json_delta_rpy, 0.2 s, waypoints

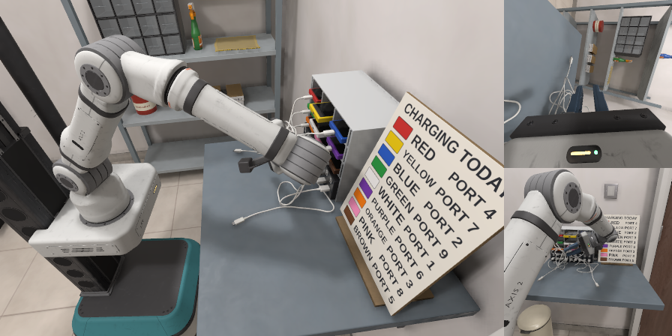R 564 -15 129, -33 86 -39, -29 30 91, 19. Camera 559 -555 508, -3 75 -66, 100 0 -5

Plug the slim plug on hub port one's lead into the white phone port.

{"arm": {"position": {"x": -41.3, "y": 38.5, "z": -15.7}, "rotation": {"roll": -8.4, "pitch": -6.0, "yaw": 19.4}}}
